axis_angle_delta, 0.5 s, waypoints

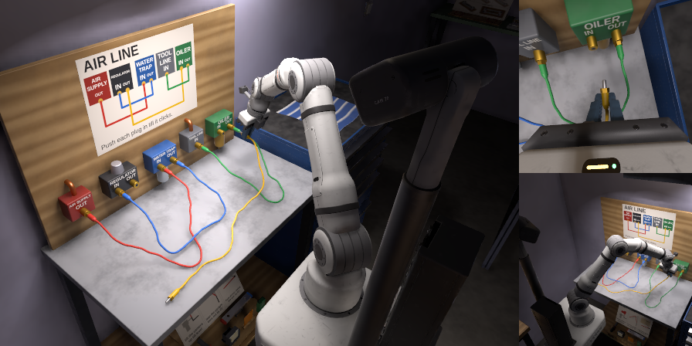R 619 -358 167, 33 -6 -94, -17 -99 0, 13. Base. Camera -149 662 975, 45 -65 -61, -80 -60 5

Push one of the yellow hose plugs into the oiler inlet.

position: 4.7 0.3 -3.1; rotation: 0.02 -0.02 1.00 8.9; gripper: 0.0
base: 0.0 0.0 0.0
